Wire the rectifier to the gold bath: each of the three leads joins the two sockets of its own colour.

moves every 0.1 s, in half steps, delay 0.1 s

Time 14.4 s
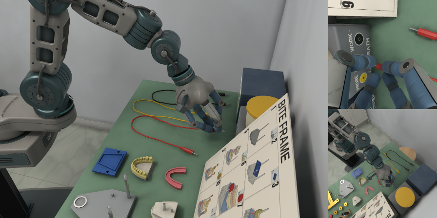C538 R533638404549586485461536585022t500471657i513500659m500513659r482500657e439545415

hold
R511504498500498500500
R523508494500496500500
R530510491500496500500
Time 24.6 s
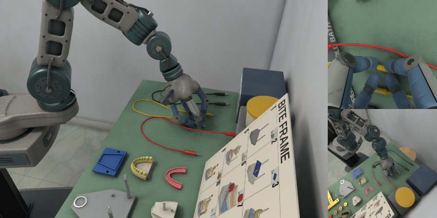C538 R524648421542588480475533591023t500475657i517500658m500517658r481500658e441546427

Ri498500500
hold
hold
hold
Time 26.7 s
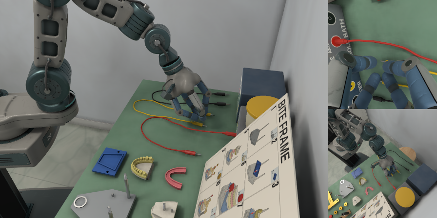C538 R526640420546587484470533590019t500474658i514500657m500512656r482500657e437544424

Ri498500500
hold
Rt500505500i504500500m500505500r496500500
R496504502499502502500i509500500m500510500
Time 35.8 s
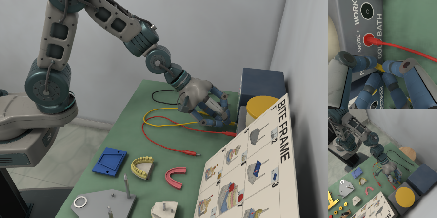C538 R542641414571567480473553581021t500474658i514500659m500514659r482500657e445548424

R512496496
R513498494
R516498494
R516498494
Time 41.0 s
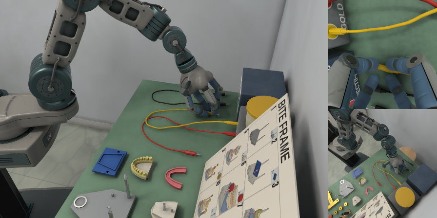C538 R537648434546587484464535587025t500478658i522500657m500522657r478500657e449550433

hold
Rt500495500i493500500m500493500r504500500
hold
Rt500496500i493500500
Ri494500500m500494500
hold
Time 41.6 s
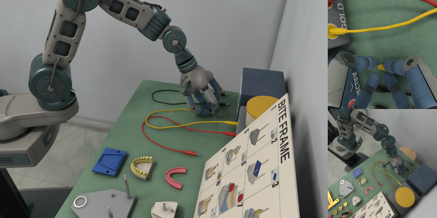C538 R537648434546587484464535587023t500474658i516500658m500516658r482500657e449550433

Ri494500500m500493500
Ri493500499m500493499
Ri492500498m500492498
Ri491500497m500492497
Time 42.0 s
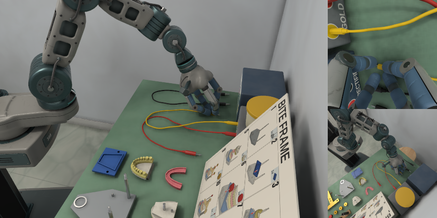C538 R537647434546587484464535587020t500474658i513500659m500513659r482500657e449550433

Ri491500495m500491495
Ri494500496m500493496
hold
hold
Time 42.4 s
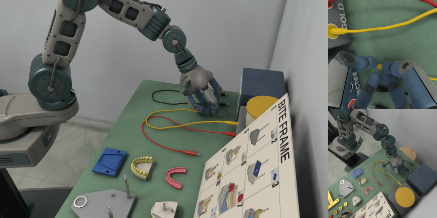C538 R537647434546587484464535587020t500474658i512500659m500512659r482500657e449550433

R500494500
R498486499
R498474499501498498500
R501466498499494497500
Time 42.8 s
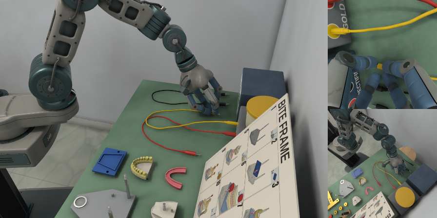C538 R537646434546587484464535587020t500474658i513500659m500512659r482500657e448550433

R507460497499494497500
R513458499499494497500
R520472499499494497500
R524490496499494497500
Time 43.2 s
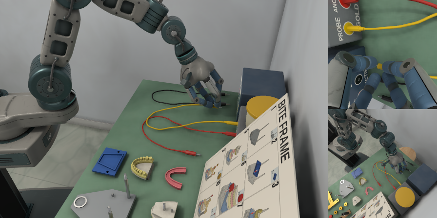C538 R538638434548586486462536585020t500474658i513500659m500512659r482500657e445548431

R517502496
hold
hold
R511504498500498500500
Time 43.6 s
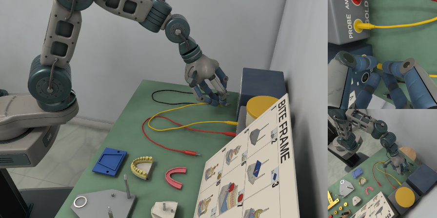C538 R541637434550586487460536584020t500474658i513500659m500512659r482500657e446549430

R523508494
R530510491500498500500
R529506492500498500500
R524502492500498500500
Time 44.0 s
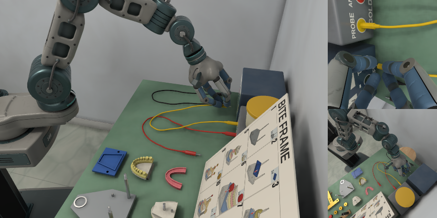C538 R545639433550586487459536583020t500474658i513500659m500512659r482500657e450550430

R522502492
R518500495
R511500498
R506498499
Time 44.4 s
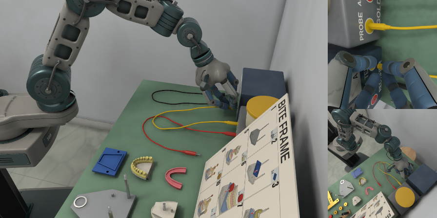C538 R550639432550586488458536583020t500474658i513500659m500512659r482500657e454552429

hold
R503500499
hold
Ri507500500m500507500
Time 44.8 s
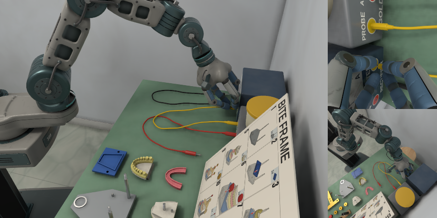C538 R550639431550586488458536583020t500474658i513500659m500512659r482500657e454553429

hold
hold
R500500500i507500500m500507500
Ri508500500m500507499
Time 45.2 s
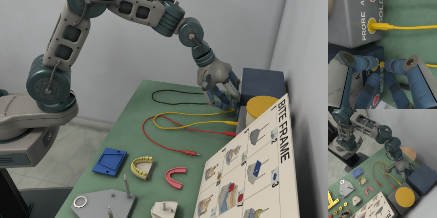C538 R551639431550586488458536583025t500474657i518500658m500518659r482500657e454553429

Ri508500501m500508500
Rt500499500m500508501
hold
hold
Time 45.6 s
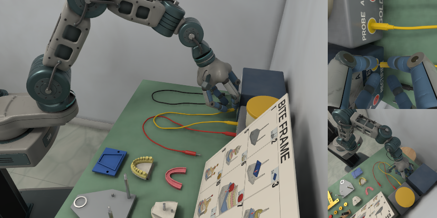C538 R551639431550586488458536583033t500474657i526500659m500526658r482500657e454553429

hold
R492508502497500491500
R483518504494500480500t500499501
R481524504493500474500i501500499
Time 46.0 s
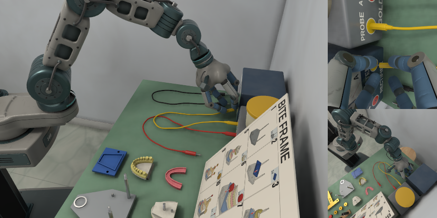C538 R550640432554583487459539583037t500473657i527500659m500529659r482500657e453552429

R484528502492502471500t500501500i502500499m500501499
R488528500494502472500i502500499
R492524502494500477500i502500499
R496512500495500485500m500501499
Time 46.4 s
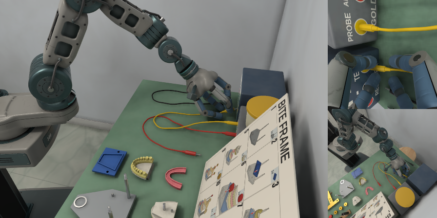C538 R547645432569571483469550581037t500474658i529500658m500529658r482500657e451551433

Ri501500499
hold
hold
Ri493500501m500493501
hold
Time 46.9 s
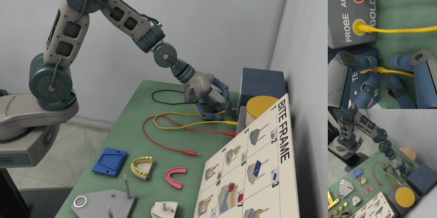C538 R547646432572567482471552580037t500474658i530500657m500530658r482500657e451552435

hold
Ri493500501m500493501
Ri493500500m500493500
Ri493500500m500493500
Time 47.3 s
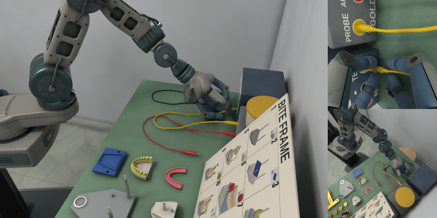C538 R547646432572567482471552580030t500474658i523500659m500523659r482500657e451552435

Ri491500499m500491499
Ri491500498m500490498
Ri491500497m500491497
Ri488500496m500488495
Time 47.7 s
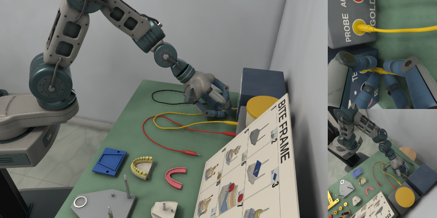C538 R547646432572567482471552580022t500474658i515500659m500515659r482500657e451552435

Ri488500495m500488495
hold
hold
R502496501
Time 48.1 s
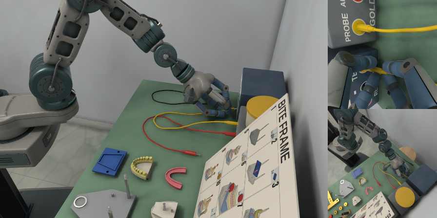C538 R547646432572567482471552580020t500474658i513500659m500513659r482500658e451552435

R502492501
R502488501
R503488499
R503488499
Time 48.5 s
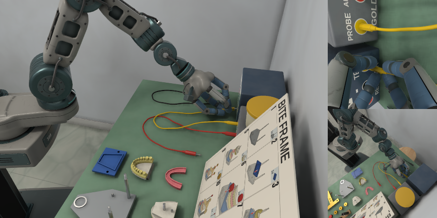C538 R547645432572567482471552580020t500474658i513500659m500513659r482500658e450551435

R504488500
R504488500
R504488500
R503488499
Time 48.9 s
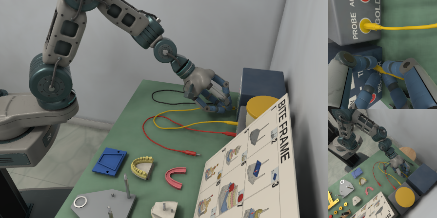C538 R547643432572567482471552580020t500474658i513500659m500513659r482500658e449550434

R503490499
R507492500
R511496498
R512498496
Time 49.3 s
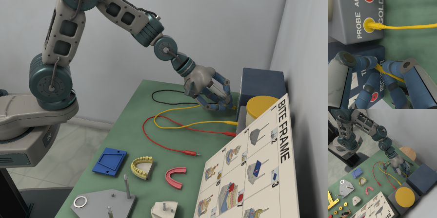C538 R547641433571568482471552580020t500474658i513500659m500513659r482500658e448550434

R515500495
R516498494
R518496495
R522496492
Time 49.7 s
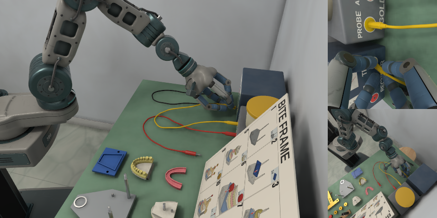C538 R548641433571568482470552580019t500474658i513500659m500512659r482500658e449551434

R524496492
R524496492
R524496492
R518496495
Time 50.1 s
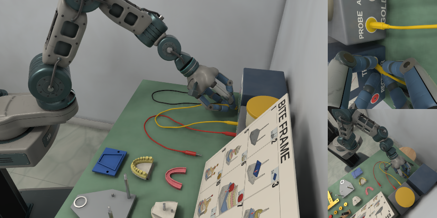C538 R549641432571568482470552580019t500474658i513500659m500512658r482500658e450551434

R509496497
R503496499
R499496502
R496496502
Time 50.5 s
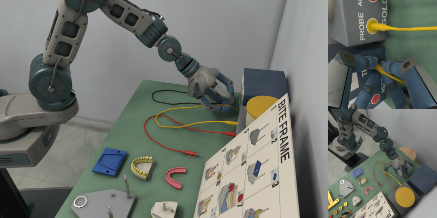C538 R550641432571568482471552580018t500474658i513500659m500511658r482500658e450551433

R496496502
hold
hold
hold
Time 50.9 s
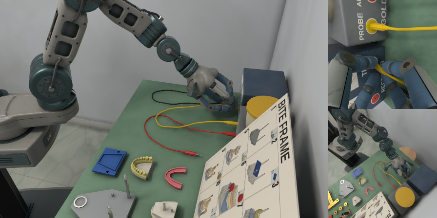C538 R549641432572567482471552580018t500474658i513500659m500511658r482500658e450551433

hold
R506496499
R510496499
R516496498
R518496498
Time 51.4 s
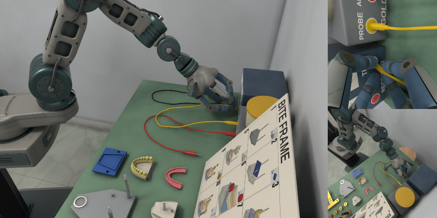C538 R549641432571568482471552580018t500474658i514500659m500511658r482500658e450551434

R519496496
R522496495
R524496496
R524496496
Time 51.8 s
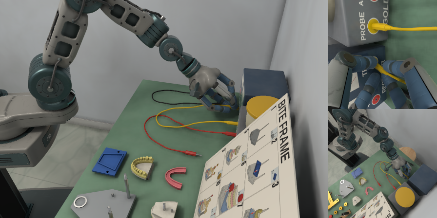C538 R551641431571568482471552580018t500474658i515500660m500511658r482500658e451551433

R516496498m500492497
R500494500i485500493m500493497
R492494502
R489494502
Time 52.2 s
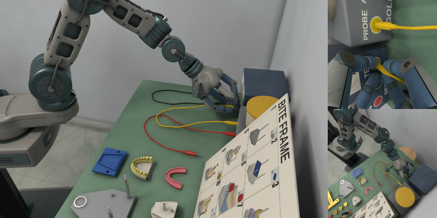C538 R553642431572567482471552580017t500474658i515500660m500510658r482500658e452552433

R484494502
R484494502
hold
R492494502
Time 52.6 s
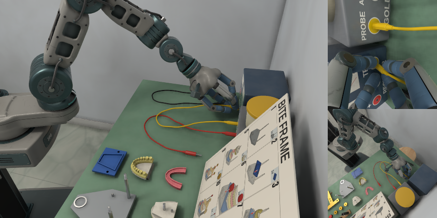C538 R551642431572567482471552580018t500474658i515500660m500511659r482500658e451551433

hold
hold
R500494500
R507496500
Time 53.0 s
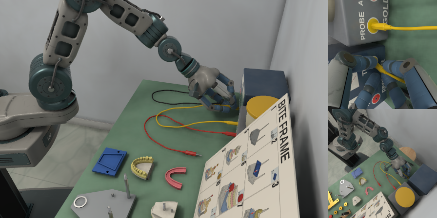C538 R550641432572567482471552580017t500474658i514500660m500510658r482500658e450551433

R511496498
R514496497
R517496496
R522496495
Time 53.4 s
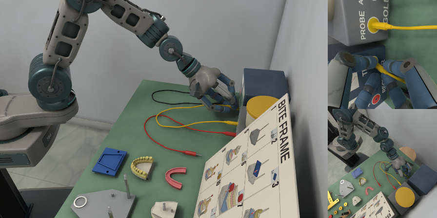C538 R551641432571568482471552580017t500474658i515500660m500510658r482500658e451552433

R523496494m500494497
R518496495
R509494497
R504494498
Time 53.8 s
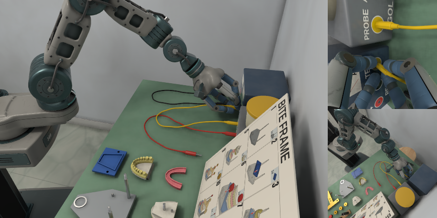C538 R554642431571568482471552580017t500474658i516500660m500510658r482500658e453553433

R498494499t500499500
R496494500
R491494499
R487494501
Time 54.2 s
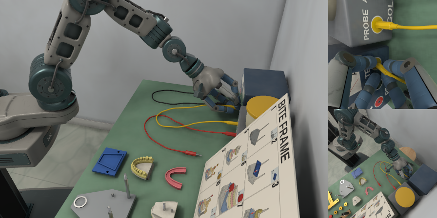C538 R553642431572567482471552580017t500473657i515500660m500510658r482500658e453552433

R484494502
R484494502
Rm500493496
hold
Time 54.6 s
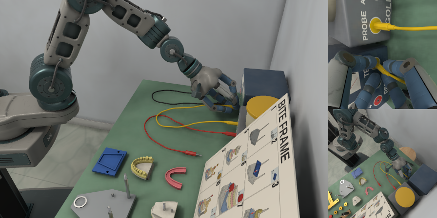C538 R552641431572567482471552580019t500473657i515500660m500511659r482500658e451552433

hold
R494496501
R499496502
R504496500
R507494500
R511494498
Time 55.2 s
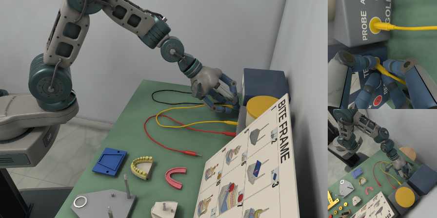C538 R552642431572567482471552580018t500473657i516500660m500510658r482500658e452552433

R514494497
R517494496
R517494496
R514494497
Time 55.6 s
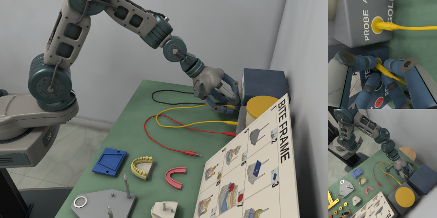C538 R554642431571568482471552580018t500474657i517500661m500511658r482500658e453553433

R510494499
R504494500
R499494502t500498502
R496494502
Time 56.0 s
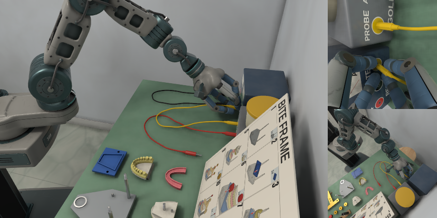C538 R554642431571568482471552580018t500474657i517500661m500511658r482500658e453553433

R492494502t500498503
R488496504t500497502
R485496505
R486494503
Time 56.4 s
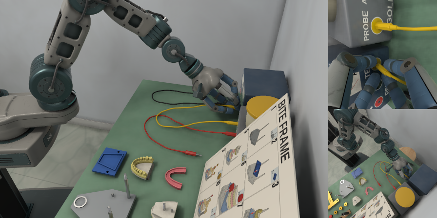C538 R553642431572567482472552580020t500472660i517500661m500511658r482500658e452552433

Rt500502498
hold
hold
Ri500500499m500504500
Ri507500500m500507500
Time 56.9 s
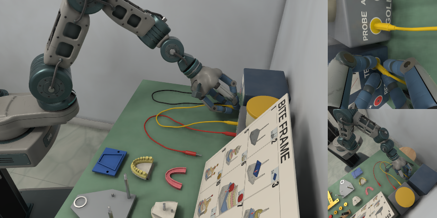C538 R552641431572567482471552580019t500474658i516500661m500511659r482500658e452552433

hold
Ri507500500m500507500
Ri507500500m500507500
Ri506500500m500507500
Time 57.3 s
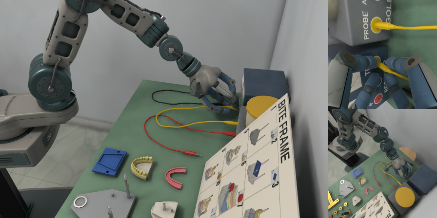C538 R551640432572567482471552580025t500474658i524500661m500518659r482500658e451551433

Ri503500500m500508500
Ri502500498m500507500
Ri503500498m500506499
hold
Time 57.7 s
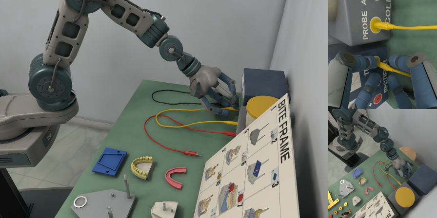C538 R551641432572567482471552580034t500474658i529500661m500526659r482500658e451551433

Ri501500498
hold
R497500501m500501500
R494500498500496500500
